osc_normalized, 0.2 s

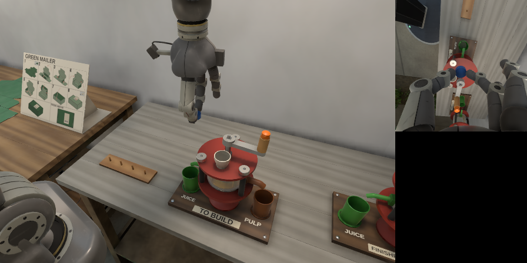R 468 -85 346, 2 2 -100, 93 37 3, 22, tips 0 -24 176, 30 95 176, 0 21 178, -30 95 176. Base. Camera 96 -404 658, 60 51 -61, 63 -78 -3

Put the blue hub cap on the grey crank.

[0.125, -0.264, -0.002, -0.002, -0.008, -0.120, 0.90, 0.000, 0.000, 0.000, 0.000, 0.000, 0.000, 0.000, 0.000, 0.000, 0.000, 0.000, 0.000, 0.000, 0.000, 0.000]
